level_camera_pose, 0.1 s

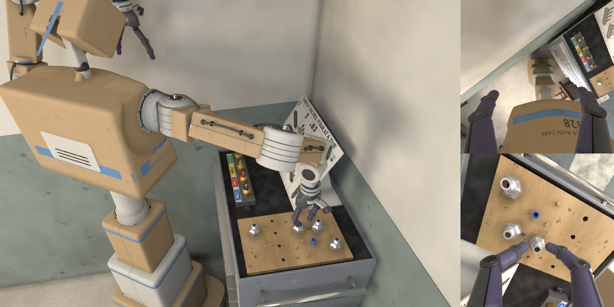R 201 849 679, -1 100 0, -85 -1 -52, 26, tips 0 -22 146, 0 21 146. L -365 406 1098, 0 100 0, 91 0 -42, 126, tips 0 75 146, 0 -74 147. Base. Camera 941, -4 63 78, 100 6 0
R550712420499600500415499448026t500500500i500500500 L409601525500600500591500458126t500500500i500500500 B500500500

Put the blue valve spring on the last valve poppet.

R556716412500600500418500443026i500501500
